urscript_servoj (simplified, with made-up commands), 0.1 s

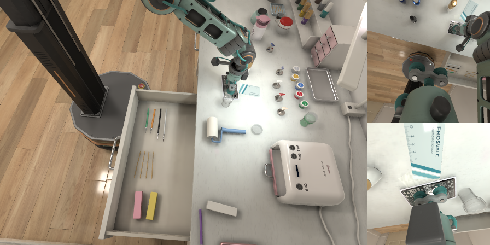R joints 82 -7 -4 36 -4 -46 7, 676 -174 116, 0 -1 -100, 6 -100 1, 0. L joints 123 -9 48 80 47 -39 2, 550 -29 402, 0 0 -100, 0 -100 0, 40. Torso joints 735. Camera 493 -694 797, 0 44 -90, 100 7 3
right: servoj([1.4269, -0.1291, -0.0755, 0.6250, -0.0734, -0.8024, 0.1281])
right: rq_move(255)
left: servoj([2.1385, -0.1622, 0.8395, 1.3933, 0.8272, -0.6861, 0.0368])
left: rq_move(0)
set_torso([0.735])

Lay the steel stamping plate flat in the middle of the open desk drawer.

right: servoj([1.5418, -0.1425, -0.0673, 0.7788, -0.0800, -0.7642, 0.1357])
left: servoj([2.1417, -0.1592, 0.8423, 1.4000, 0.8277, -0.6831, 0.0393])
